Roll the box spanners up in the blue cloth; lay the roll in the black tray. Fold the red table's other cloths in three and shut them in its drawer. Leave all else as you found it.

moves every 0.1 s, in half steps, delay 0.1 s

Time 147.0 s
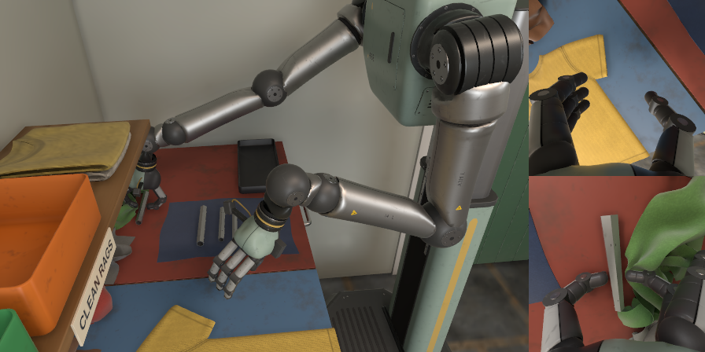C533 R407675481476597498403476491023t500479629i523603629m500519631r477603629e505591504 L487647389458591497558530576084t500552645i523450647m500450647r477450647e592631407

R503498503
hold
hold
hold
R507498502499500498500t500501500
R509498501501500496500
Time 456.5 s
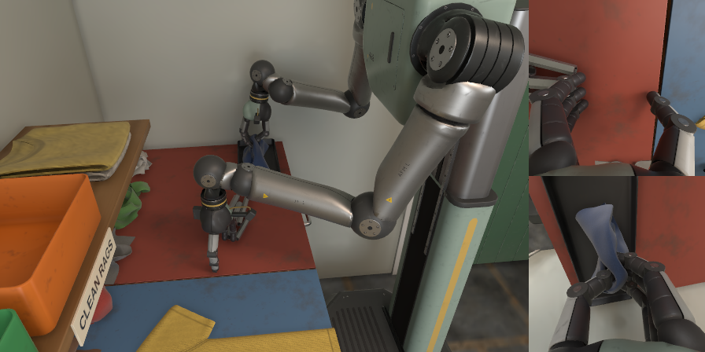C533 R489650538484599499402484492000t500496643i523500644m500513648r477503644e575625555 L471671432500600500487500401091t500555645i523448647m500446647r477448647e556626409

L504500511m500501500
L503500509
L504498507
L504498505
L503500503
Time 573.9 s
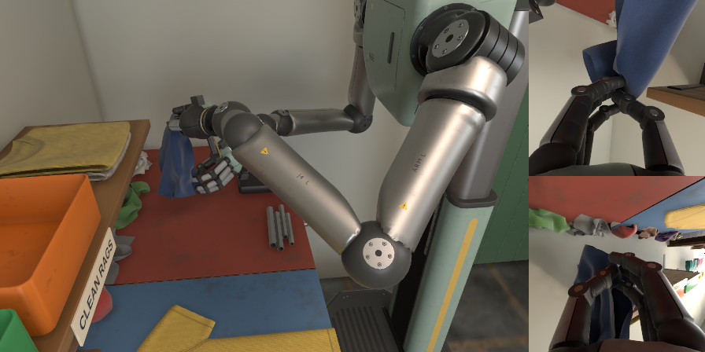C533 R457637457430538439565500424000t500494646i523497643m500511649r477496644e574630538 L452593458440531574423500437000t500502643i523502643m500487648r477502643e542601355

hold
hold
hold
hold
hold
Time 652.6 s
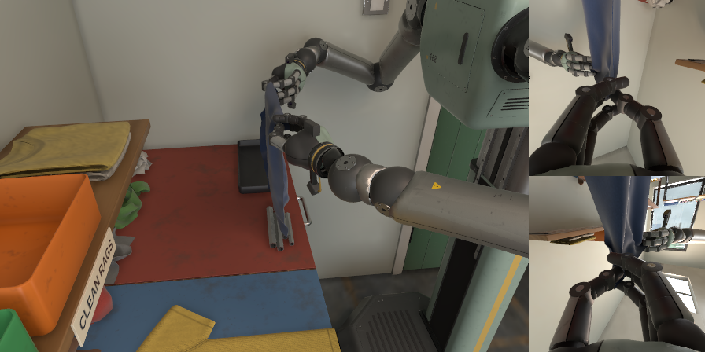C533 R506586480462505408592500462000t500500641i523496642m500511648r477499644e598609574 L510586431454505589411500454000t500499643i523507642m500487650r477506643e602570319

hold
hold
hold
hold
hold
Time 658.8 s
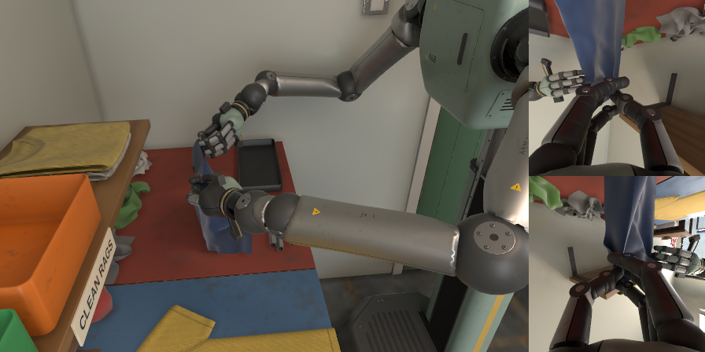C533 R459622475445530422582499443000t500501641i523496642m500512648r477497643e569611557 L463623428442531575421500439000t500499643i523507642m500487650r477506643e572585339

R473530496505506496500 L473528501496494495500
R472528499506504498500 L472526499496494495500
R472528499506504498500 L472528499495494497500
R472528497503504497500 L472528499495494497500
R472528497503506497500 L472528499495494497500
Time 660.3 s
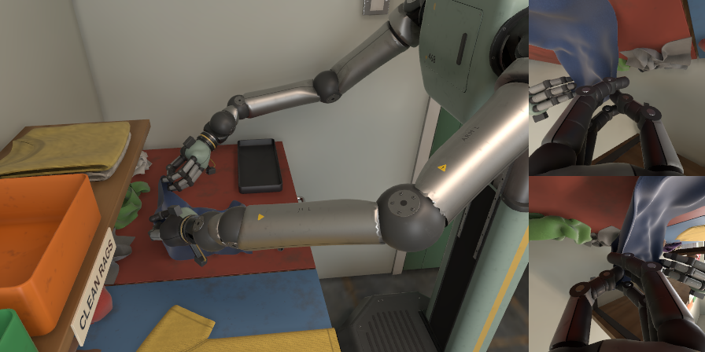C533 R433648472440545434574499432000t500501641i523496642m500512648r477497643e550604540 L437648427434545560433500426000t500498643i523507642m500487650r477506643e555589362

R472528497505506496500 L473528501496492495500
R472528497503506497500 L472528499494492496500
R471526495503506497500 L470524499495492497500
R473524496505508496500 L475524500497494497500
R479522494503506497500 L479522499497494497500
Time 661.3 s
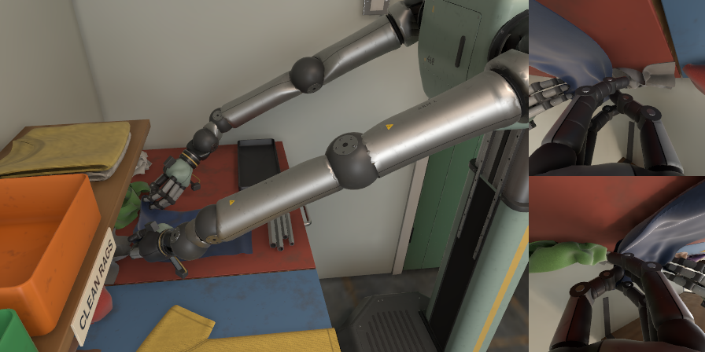C533 R419660471437551442568500426000t500501641i523496642m500512648r477497643e533587517 L423661426431551551440500420000t500498643i523507642m500487650r477506643e541585395

hold
R508494499500502500500
hold
hold
hold
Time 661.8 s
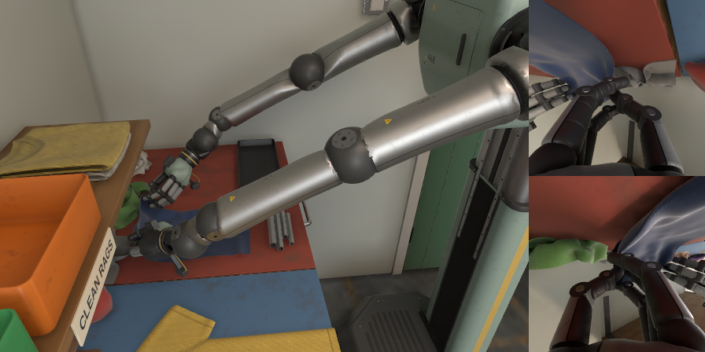C533 R419661471437552443567500426000t500501641i523496642m500512648r477497643e532584515 L423661426431552551441500420000t500498643i523507642m500487650r477506643e541583398

hold
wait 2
Re505508509 Le504504486
R511494501t500504498i500503501m500487495r500502500e507512515 Lt500493496i500497501m500516494r500497501e504506480
Rt500495502i500509503m500494497r500508502e506510513 Lt500504500i500489503m500509496r500490503e505504484
Rt500488504i500514504m500499498r500513503 Lt500513502i500483504m500503497r500484504e502502493
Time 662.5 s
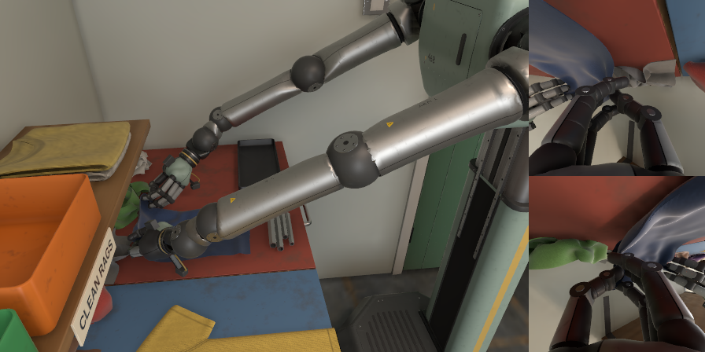C533 R419661471436552443567500426000t500501641i523497643m500512648r477497643e533586517 L423661426431552551441500419000t500498643i523506643m500487650r477505643e541584395

Rt500486504i500512503m500500498r500513503 Lt500515503i500484504m500502497r500485503
Rt500486504i500508502 Lt500515503i500490502m500501497
Rt500491502r500504501 Lm500500498
Rt500497501 Lt500503500i500498500m500499500
Rt500499500i500502500m500501500r500502500
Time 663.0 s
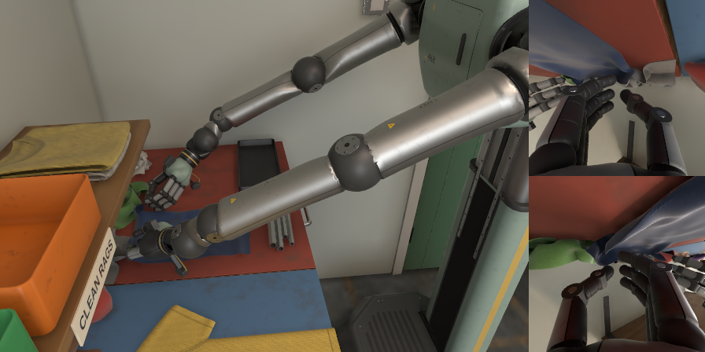C533 R419661471436552443567500426008t500486645i523511646m500511646r477511646e533587518 L423661426431552551441500420008t500515645i523490647m500489646r477489647e541584394

Rt500499500i500503500m500503500r500503500 L510494499t500501500i500497500m500497501r500497500
R511494501 Lt500501500
Rm500502500 L510494499m500498500
Lr500499500
Rt500497500i500503500m500503500r500503500 Lt500503500i500497500m500497500r500497500
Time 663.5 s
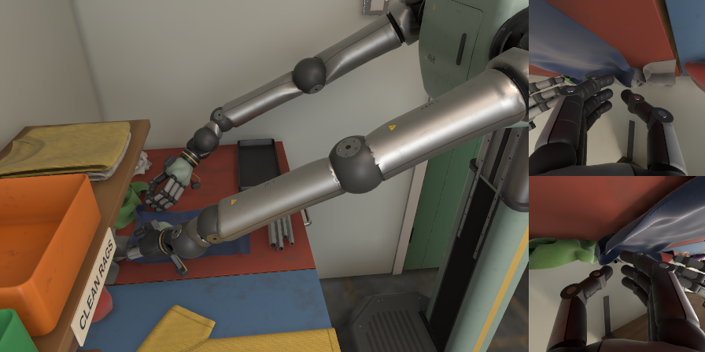C533 R420661471436552443567500426011t500485645i523513647m500514646r477514647e534588520 L423660426431552551441500420011t500515645i523487647m500486647r477486647e542585392

hold
Rm500502500 L510494499500502500500
hold
L509494501500500500500
Ri500501500m500501500 L509494501
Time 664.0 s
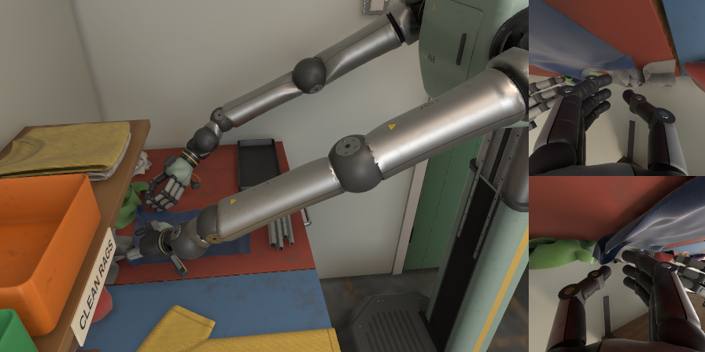C533 R420661471436552443567500426016t500482645i523516647m500516646r477516647e534588520 L423661426431552551440500420017t500518645i523484647m500484647r477484647e542584393

R510494499t500497500i500503500m500503500r500503500 Lt500503500i500497500m500497500r500498500
hold
R509494501r500502500 Lr500498500
hold
hold
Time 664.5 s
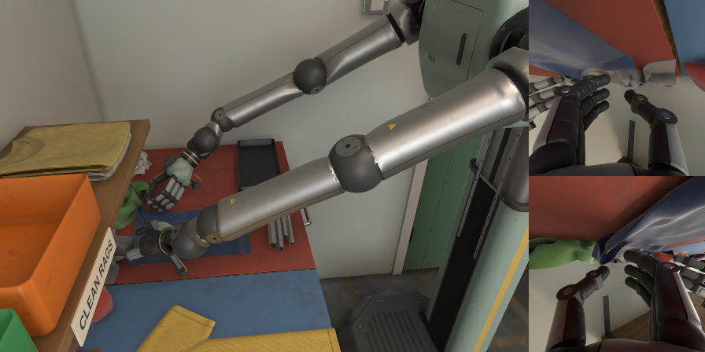C533 R420660471436552443567500426022t500480645i523519647m500519646r477519647e535589521 L423660426431552551440500420022t500520645i523481647m500481647r477482647e542584393

Rr500501500
Rt500497500i500503500m500502500r500503500 Lt500502500i500497500m500498500r500497500
R511494501 L510494499
Ri500502500m500502500
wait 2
Ri500501500m500501500 Li500501500
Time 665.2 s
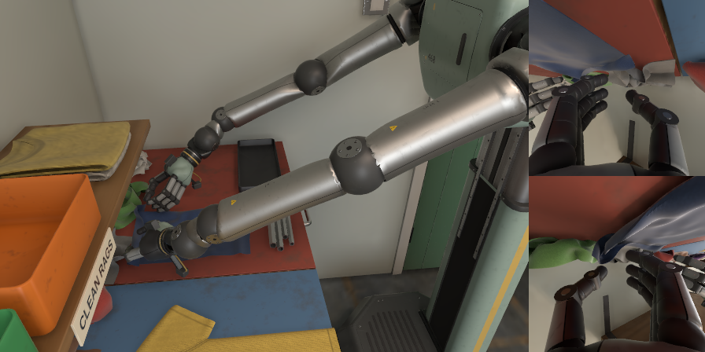C533 R420660471436552443567500426027t500477645i523521647m500521647r477522647e535590522 L424660426431552551440500420026t500523645i523478647m500479647r477479647e542585391

Rt500498500i500503500m500503500r500502500 Lt500503500i500498500m500497500r500497500
hold
Rr500502500 L511494501
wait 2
Lr500501500
R509494501t500497500i500502500m500503500r500503500 L508494499t500503500i500497500m500497500r500498500
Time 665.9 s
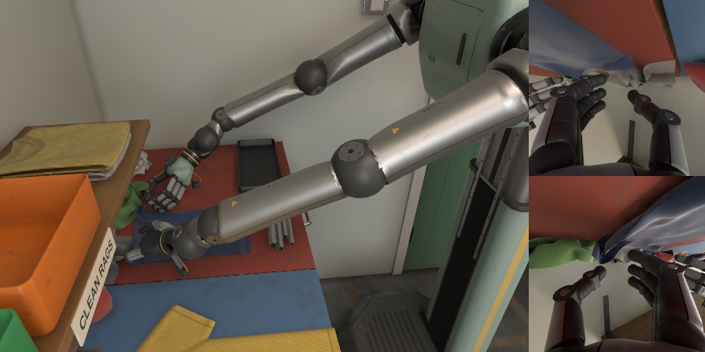C533 R420660471436552443567500426031t500475645i523524647m500524647r477524647e535590522 L424660426431552551440500420031t500525645i523477647m500476647r477476647e542585390

R510494505t500499500i500500499m500501500r500501500 L509492497t500500499i500500499m500500499r500501500
R512494511t500496500i500503500m500503500r500503500 L514492491t500503500i500497500m500497500r500497500
R515488512t500499500i500501500m500499500r500500499 L518490486t500500499i500500499m500500499r500500499
R518486522t500496500i500504501m500503500r500503500 L520486479t500504500i500496500m500496500r500496500
R520484527t500500499i500501500m500501500r500501500 L523484474t500501500i500499500m500499500r500499500e513496449
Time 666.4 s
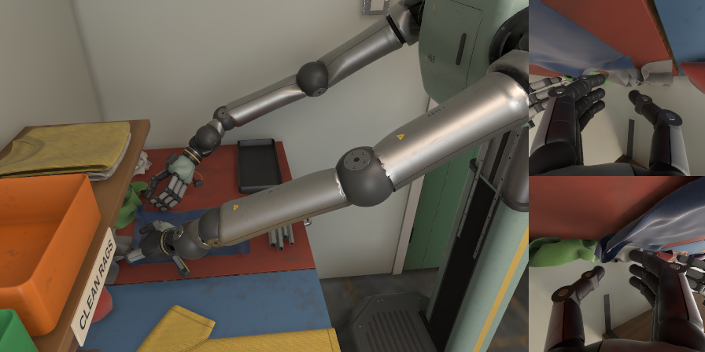C533 R422659473436552443567500426036t500472645i523526647m500526647r477526646e539595529 L426659423431552551440500420035t500527645i523475646m500475647r477475647e545586380

R523482532t500496499i500504500m500504500r500504500e517510545 L527482472t500504500i500496500m500496500r500496500
R525478530 L529480474t500504500i500496500m500496500r500496500
R525476525501502497500t500497500m500503500r500503500 L530478477499498496500
R526474521503504495500 L530474482496496495500m500498500
R529470518504506494500 L529468486496496495500
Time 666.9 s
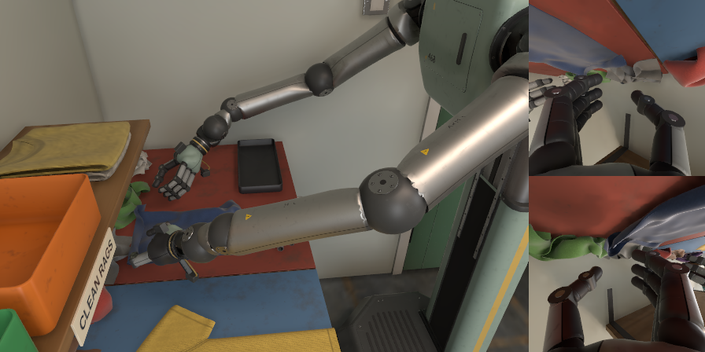C533 R427655480436553444566500425043t500469645i523530647m500530647r477530646e545598540 L432655417432553550441500419043t500531645i523470646m500470647r477470647e550585366

R530468515504508494500 L532468489496494495500
R530468513504508494500 L533468491496494495500
R530470513504506494500 L530470490496494493500
R528472514503506495500 L526472489496494493500
R525474513503506495500 L525474492496494495500
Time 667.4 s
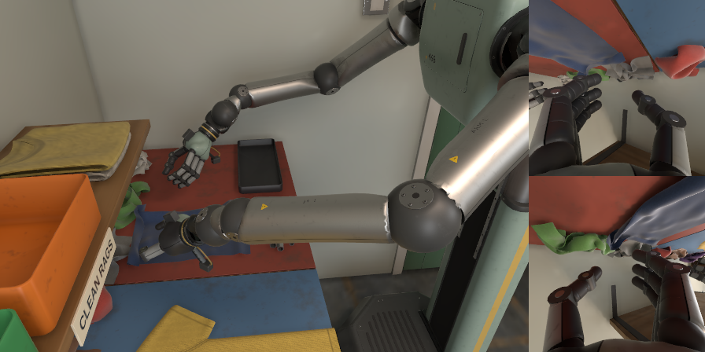C533 R434647485436558450561500421044t500468645i523530647m500530647r477530646e551601550 L440647414432558544446500416045t500532645i523470646m500469647r477470647e555582353

R522478510503506497500 L523478494499496496500
R517480507503504497500 L521482493499498496500
R512488504 L513488496
hold
hold
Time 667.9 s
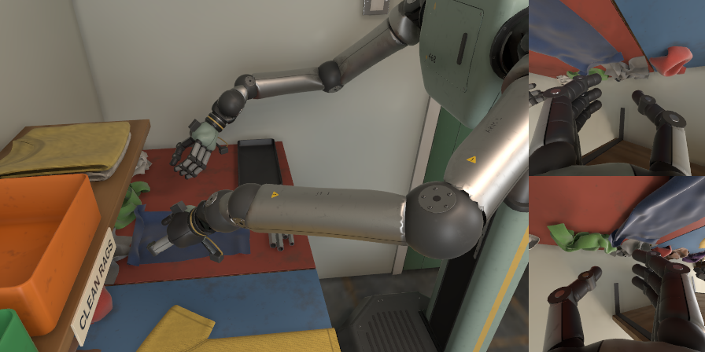C533 R439642488436562454558500418044t500468645i523530647m500530647r477530646e554601554 L445642412433562541449500414045t500532645i523470646m500469647r477470647e558579348

hold
hold
R503496501
hold
R502496499
R502496499
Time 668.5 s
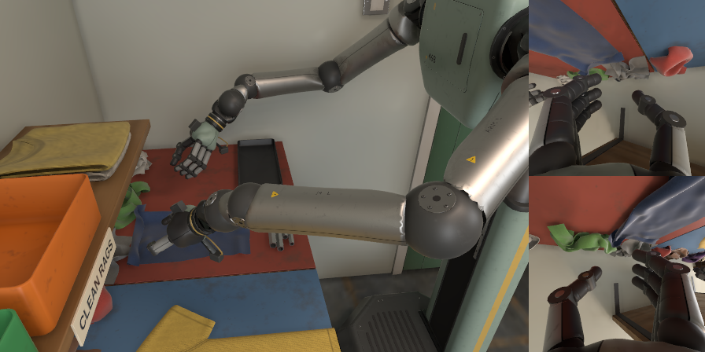C533 R439642488436562454558500418044t500468645i523530647m500530647r477530646e554601554 L445642412433562541448500414045t500532645i523470646m500469647r477470647e558579348

hold
hold
R510500499501502497500 L510500505499498496500
R518504498504502494500t500501500m500499500 L520502510497494492500t500499500i500501500m500501500r500501500
R526506496507502489500i500499500r500499500 L526502515498492486500t500497500m500502500r500502500
R530506494510502484500i500498500m500498500 L531506517498490482500t500499500m500501500
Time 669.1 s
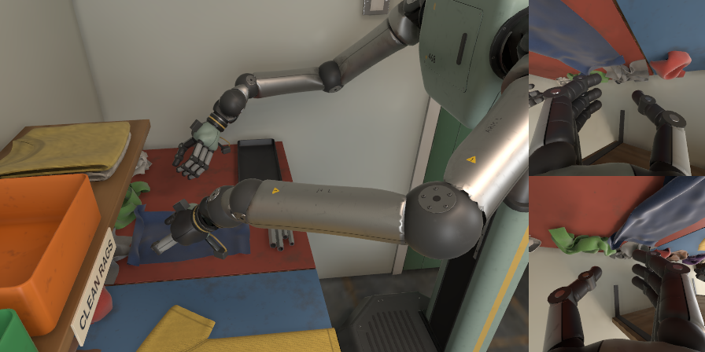C533 R441643487437565456557500418044t500468645i523530647m500530647r477530646e554601554 L447643413434565538451501413044t500532645i523470646m500470647r477470647e558579348

R532506494510502480500t500503500 L534506520497490478500t500497500i500501500m500501500
R536510494510504480500t500501500r500499500 L537508522496488476500t500494498i500504499m500503499r500504499
R536508494510504480500t500503500i500498500m500498500r500499500 L537506522497488478500t500499500i500501500m500501500r500501500
R538508494510504480500t500507498i500496499m500496499r500496499 L539508523496488476500t500496500i500502500m500502500r500503500
R537508492510504480500t500501500i500499500m500499500r500500501 L539508521496488476500t500501501i500500501r500500501
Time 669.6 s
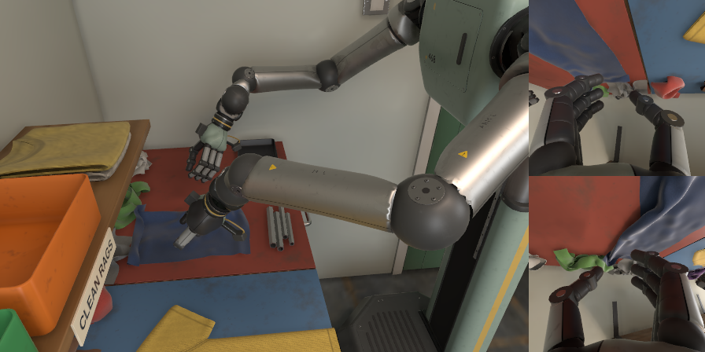C533 R451646486450580466554497416038t500472645i523527647m500527647r477528646e551599551 L457646419447580529463509408038t500528644i523472646m500472646r477473647e554578352

R537510492512504479500t500504500i500498500m500498500r500498500 L537508522496488476500t500499500i500501500r500501500
R535510493512504479500t500499501i500500501m500500501 L537508522496488476500t500501500i500501500m500501500
R535512493510504480500i500499500m500499500 L539510521494488477500t500499500i500502500m500501500r500501500
R535512493510502480500r500498500 L539512521494488477500t500498500i500501500r500502500
R535516493512502479500t500500501i500499500m500498500 L538514525496488476500t500495499i500502500m500502500r500503500
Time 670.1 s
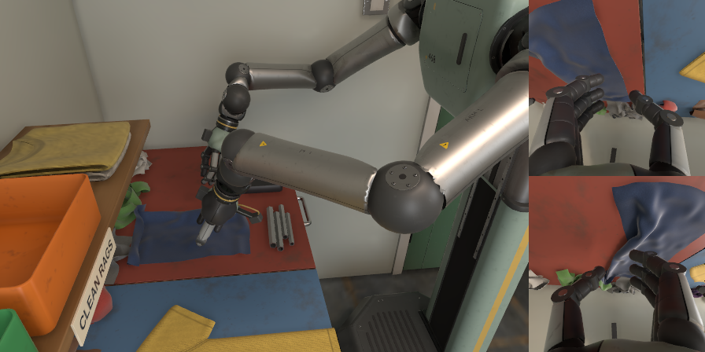C533 R460649484463590475550496414035t500473645i523526647m500526647r477527646e547598546 L467649424461590521474512404036t500527645i523473646m500473646r477474647e550577358

R533520491512504479500t500501500i500499500m500499500e468472473 L537518528495486478500t500501500i500500501m500499500r500501500
R531524492512504479500i500498500m500499500r500499500e467466475 L537524530493486479500t500497500i500502500m500502500r500502500
R529526493510502480500i500499500m500499500r500499500e468466473 L536528532491488478500t500501501r500500499
R528530491510502480500t500501500i500499500r500499500e468468466 L535530535491488478500i500502500m500501501r500501500
R528530491512502479500i500499500m500499500r500499500e467464464 L537530534492486477500m500501500e471486564
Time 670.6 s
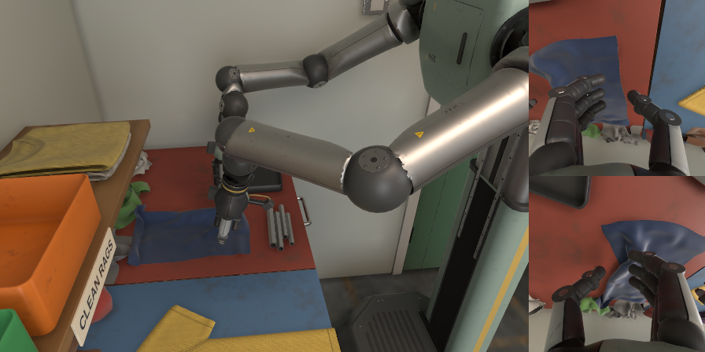C533 R469656482481597486548496412033t500474645i523525647m500525647r477525646e540591540 L476656432479597512489510401032t500525645i523475647m500475646r477476646e544578371

R528528489510502480500t500501500m500499500r500499500e467460463 L535530530493486479500t500499500i500502500m500501500e472474562
R525526492510504480500t500503499i500499500m500498500e468458460 L532526527491488480500t500499500i500501500m500502500e476474567
R523524492511504482500t500501500m500499500r500499500e472462454 L530524526492488482500e480482568
R522520495508502487500e481474460 L525518523495490485500e485486556
R517514494506500492500e490486470 L521514518497494491500e490488541
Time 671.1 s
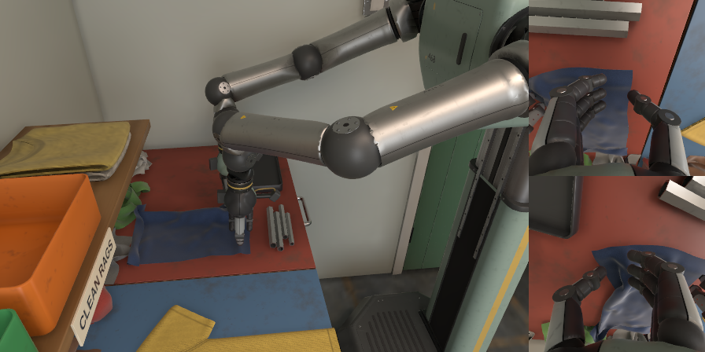C533 R475664480498600496545497410030t500475645i523524647m500523647r477524646e532582531 L485664440496600504502504400031t500525645i523476647m500477647r477477647e538573387

R511508496503500495500 L513508508
R506500498 L507502502499498498500
L504498499
hold
hold
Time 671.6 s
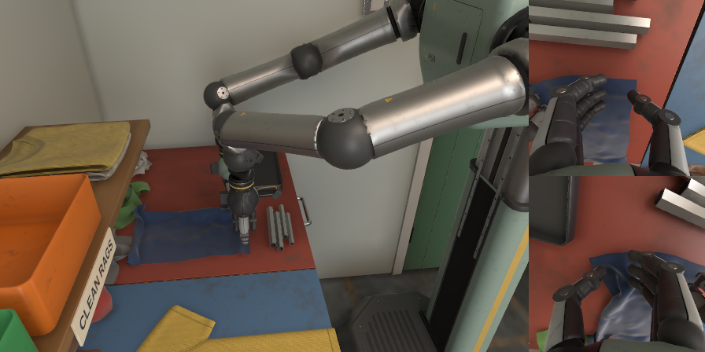C533 R476666480501600497544497410030t500475645i523523647m500523647r477523646e531580527 L487666442500600503505503400030t500525645i523476647m500477647r477477647e536572392

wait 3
R504500499
hold
R504498499
hold
hold
R503502501 L502504499
R503506503 L502508499e500496506
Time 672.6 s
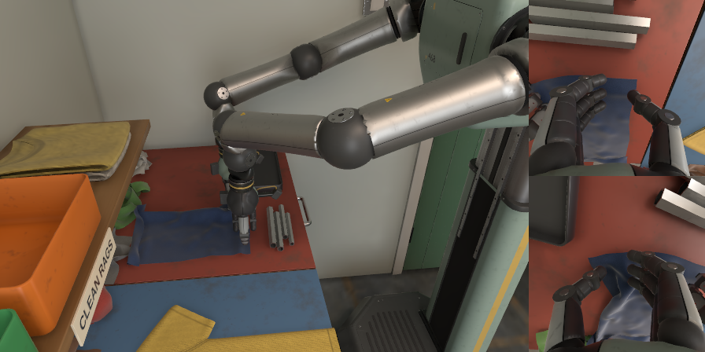C533 R477666480501600497544497410030t500475645i523523647m500523647r477523646e531581527 L487666442500600503505503400030t500525645i523476647m500477647r477477647e536572392

R503510503e496492495 L504510499e496494508
R501510504e494488494 L501510497e498496507
R501510504e496492493 L504512499501502502500
R503512503e497496492 L504512499
R503510503e495496491 L504512499
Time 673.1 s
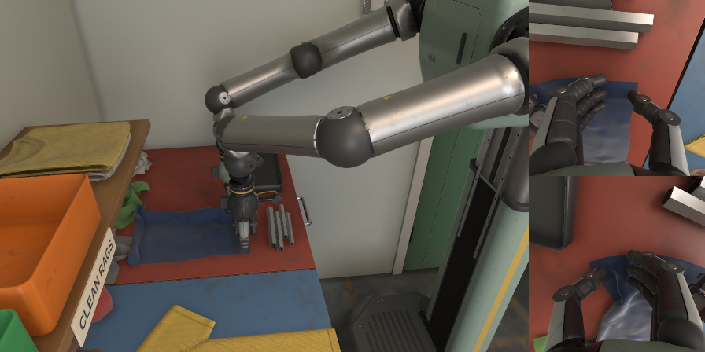C533 R476670481501600498544497410030t500475645i523523647m500523647r477523646e530580528 L487670442500600503504503400030t500525645i523476647m500477647r477477647e536571392

R503508503e495496491 L502510499
L502504499
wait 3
Rt500499500
L504500499
R504502499 L504504499
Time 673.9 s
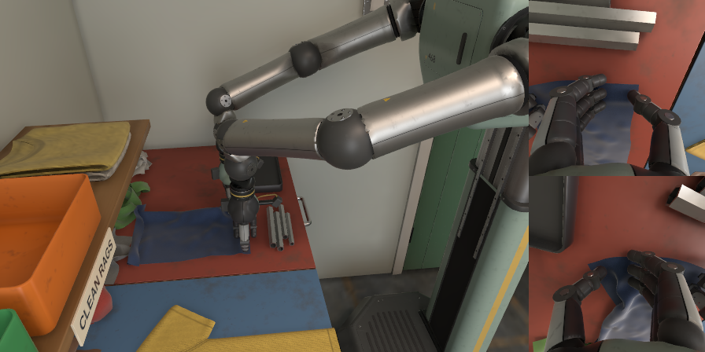C533 R476671482501600498544497410030t500476645i523523647m500523647r477523646e530579528 L487671441499600503504503400030t500525645i523476647m500477647r477477647e537572393

L502506499
L502504499
R503502501 L502506499
hold
Lt500501500
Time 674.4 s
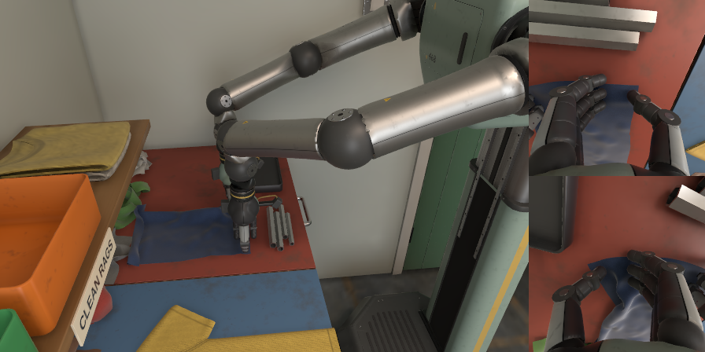C533 R476671482501600498544498410030t500475645i523523647m500523647r477523646e530579527 L487672441499600502504502400030t500524645i523476647m500477647r477477647e537573393

R502504499t500500501i500498500m500498500r500499500 Lt500499500i500502500m500502500r500502500
Rt500502500 L503504501t500497499i500502499m500502499
R504502499t500509498i500495499m500495499r500495499 Lt500491498i500505499m500505499r500505499
Rt500515495i500492498m500492498r500492498 Lt500485495i500508498m500508498r500508498
Rt500515495i500492498m500492498r500492498 Lt500486496
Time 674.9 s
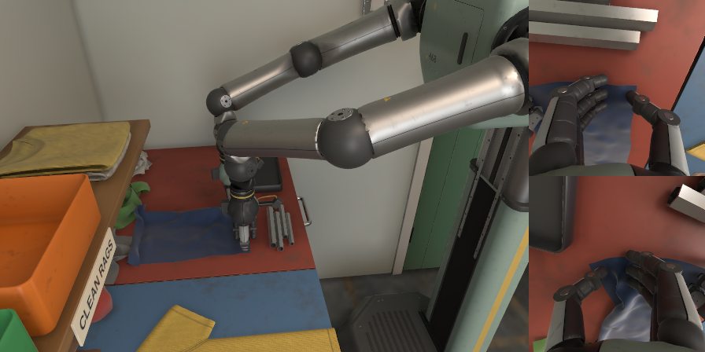C533 R476671481501600498544498410023t500479644i523520646m500520646r477521646e530579527 L487673441499600502504502400023t500520643i523479646m500480646r477480646e537573394

Rt500509498 Lt500492498i500505499
R503500501t500490504i500505502m500504502r500504502 L506504498t500499501
Rm500507502 Lt500503502m500502500r500500501
R504498499m500508502 L504498499i500500501m500502501
Rt500491502m500507501
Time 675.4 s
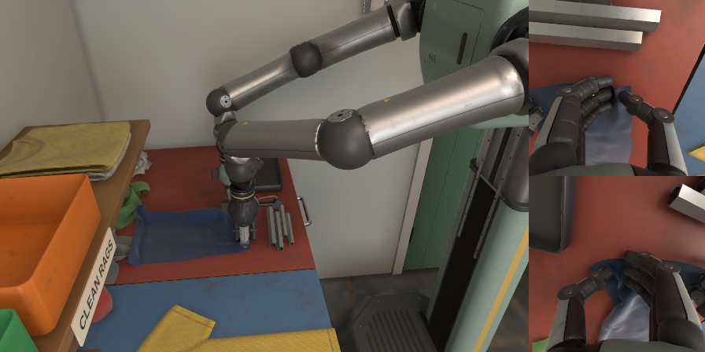C533 R476672481501600497544497410018t500483643i523519647m500519646r477519646e530579527 L487673442499600503504503400010t500512642i523485645m500485645r477485645e537573393

Rt500493502i500501500 L500498500t500501501
Rt500492502m500502501 Li500501500m500502500r500501500
hold
Rt500493502m500499500 Lm500501500
Rt500493502 Lt500501501
Rt500493502m500499500
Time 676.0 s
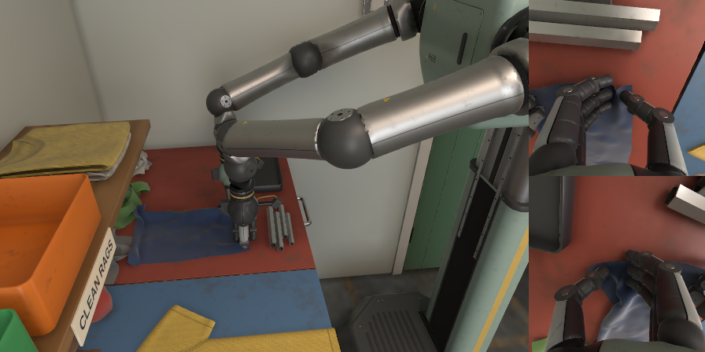C533 R476671481501600498544497410026t500479644i523521647m500523647r477520647e530579527 L487673442499600503504503400010t500513643i523486646m500486646r477486646e537573394

Rt500493502m500499500 Lt500502501i500499500r500499500
hold
Li500499501m500500501r500499501
Rt500498501m500499500
L504502499t500497500i500502500m500502500r500502500
R503502503t500499501 L504504499t500493497i500505498m500505498r500505498
Lt500492497i500506498r500505498
Lt500495498i500504499m500504499
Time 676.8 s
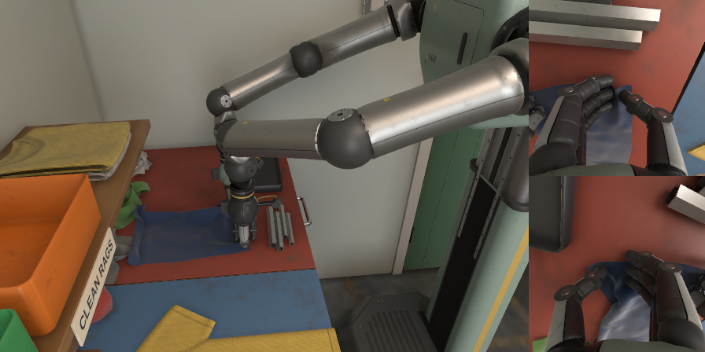C533 R476671481501600498544498410025t500478645i523521647m500521647r477520647e530579527 L487673442499600503504503400004t500509642i523488645m500488645r477488645e537573394

L503504497t500500501i500501500m500502500r500501500
L503504497t500503502i500499501m500501501r500499501
Lt500504502i500498501m500500501
R503504501
L503506497t500504502r500499501
Rt500500501i500498500m500498500r500498500 Lm500500501
Rt500504499i500497499m500497499r500497499
R504502499t500509497i500495498m500494498r500495498 Lt500504502i500498501m500499501r500498501
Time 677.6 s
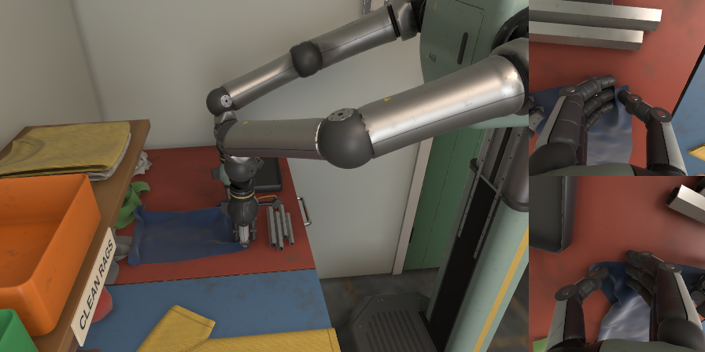C533 R476671482501600498544498410023t500479645i523520647m500520647r477519647e530579527 L487673442499600503504503400004t500510643i523488646m500488646r477488646e537573394

Rt500512496i500493498m500493498r500494498 L503506497t500505502m500498501
R503502497t500511496r500494498 Lt500504502i500498501
Rt500511496i500494499m500494499r500494499 L503504497t500505502i500499501m500499501r500499501
R502500499t500506498 Lm500499501
R502502499t500501500i500498500m500497500r500498500 Lt500506503m500499501r500499501
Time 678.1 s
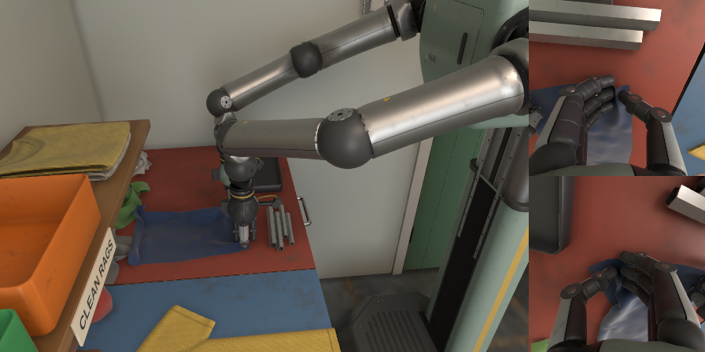C533 R477672481501600498544497410001t500493640i523512644m500512645r477511644e530579527 L487673442499600503504503400006t500511643i523488646m500488646r477488646e537573394

Rt500497502i500500501m500499500r500500501 Li500499501
Rt500496503i500501501m500500501r500501501 Lt500506503
R503502501t500495503i500502501m500501501r500502501 Lm500499501r500499500
Lt500507502r500499500
R503504501t500496502r500501501 Lt500506503i500500501m500500501r500501500
R502504499t500496502m500502501r500501501 L503504497i500501500
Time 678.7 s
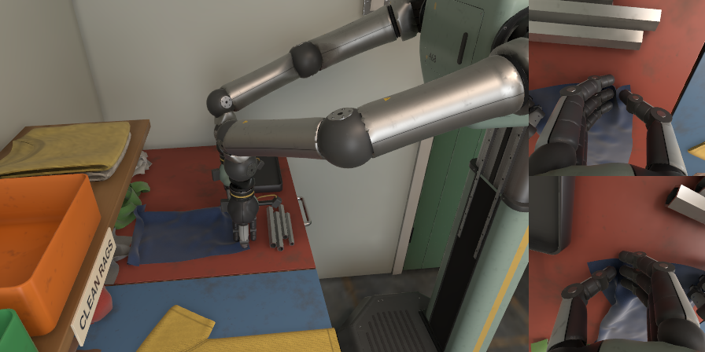C533 R477672481501600497544497410004t500490642i523512645m500512645r477512645e530579527 L487672442499600503504503400008t500513645i523488647m500488647r477487647e537573394

Rt500495502i500501501 Lt500502502m500501500r500502500
Rt500498502 L503506497t500497499i500504499m500503499r500503499
R504502499t500501500i500499500m500500501r500499500 Lt500493497i500506498m500505498r500504498
Rt500503499i500498499m500498500 Li500505498
Rt500505498i500497499m500497499r500497499 Lt500495498
Rt500510496i500494498m500495498r500495498 Lt500495498i500502499m500504499r500502499
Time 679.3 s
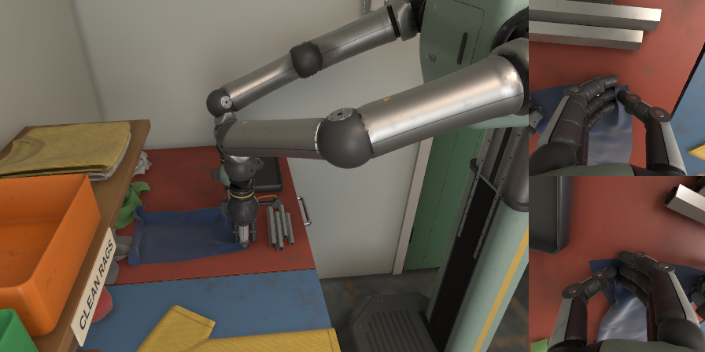C533 R477672481501600497544497410003t500491642i523511645m500511645r477511646e530579527 L487673442499600503504503400001t500509643i523493645m500490646r477492645e537573394

Rm500495498r500495498 L504504499r500502500
Rm500495499 Lt500495498
Rt500503499r500498500
R503502501t500500501i500500501m500497500r500500501 Lt500496498
Rt500497502i500502501m500498500r500501501 L504506499t500497499
R503504501t500496502r500502501
Rt500498501i500501501m500498500r500501501 Lt500496498
Rt500502500i500499500m500496500r500499500 Lt500491496i500503499m500507498r500503499
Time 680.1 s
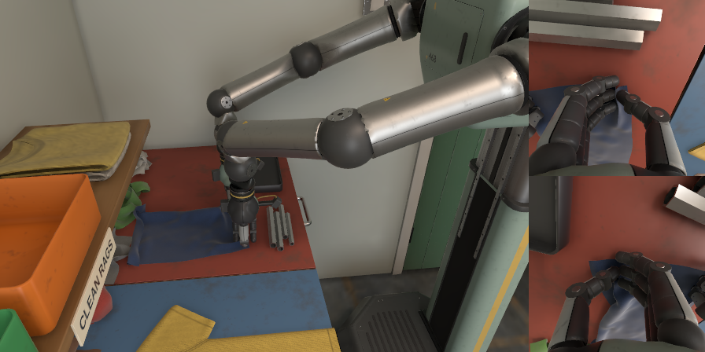C533 R477672480501600497544497410000t500495642i523508645m500510645r477508645e530579527 L487673442499600503504503400000t500508643i523494645m500491646r477494645e537573394

R503502501t500505498i500497499m500495499r500497499 Lt500488494i500505498m500508497r500505498
Rt500509495i500495498m500493498r500495498
Rt500509495i500495498m500493498
R503504501t500508496m500493498r500496499 L503504501
hold
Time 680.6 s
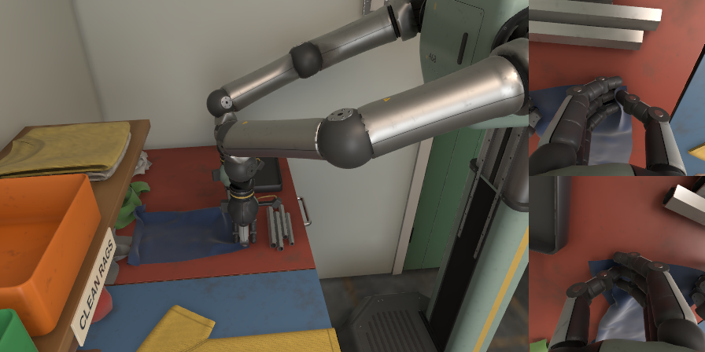C533 R477672480501600497544497410000t500497641i523503643m500509645r477504644e530579527 L487673442499600503504503400000t500507643i523499643m500490645r477497644e537573394

Ri500499500
R502498499t500493504i500506503m500501501r500505503 L502498499
Rt500496504i500503503m500497501r500502503
R502500499t500497504i500501503r500500503 L502500499m500510497
Rt500501502m500496500r500497501 Lt500489495
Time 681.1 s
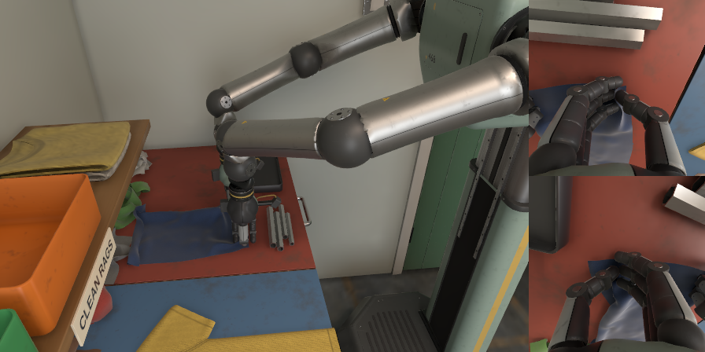C533 R477672480501600497544497410000t500494644i523506646m500509646r477505646e530579527 L486673442500600503504503400000t500506642i523499643m500490646r477498643e537573394

Rt500503501i500496501m500495500r500495500
Rt500504501i500495500m500495500
Rm500494500 Li500501500
Rt500503500m500493499
Rt500504498m500496498r500498499 Lt500489494m500511497r500501500
